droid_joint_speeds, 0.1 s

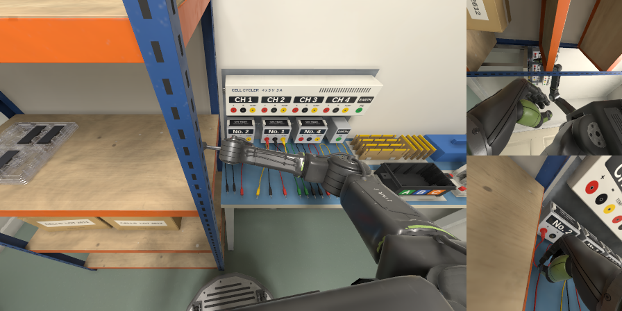R joints 59 22 -79 90 16 -87 87, 567 -92 59, 14 -6 -99, 93 -34 15, 0, tips 15 40 123, 16 54 124, 6 44 73, -10 40 65, -21 39 59. L joints -45 13 12 77 145 -104 -17, 70 212 47, -6 -74 66, -96 22 15, 10, tips 15 -34 125, 21 -59 126, 4 -59 126, -13 -60 122, -28 -62 109. Torso joints 442. Base. Head -9 49. Camera 97 -11 609, 65 -10 -75, -15 -99 0

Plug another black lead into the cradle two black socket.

[0.03, 0.07, 0.07, 0.07, 0.14, -0.07, -0.10, 1.00, 0.011, 0.083, -0.023, 0.018, -0.077, -0.024, 0.000, -0.006, -0.021, 0.000, 0.002, -0.014, 0.000, 0.000, 0.000, 0.00, 0.00, 0.00, 0.00, 0.00, 0.00, 0.00, 0.90, 0.000, 0.000, 0.000, 0.000, 0.000, 0.000, 0.000, 0.000, 0.000, 0.000, 0.000, 0.000, 0.000, 0.000, 0.000, 0.000, 0.000, 0.000, 0.00, 0.00, 0.00]
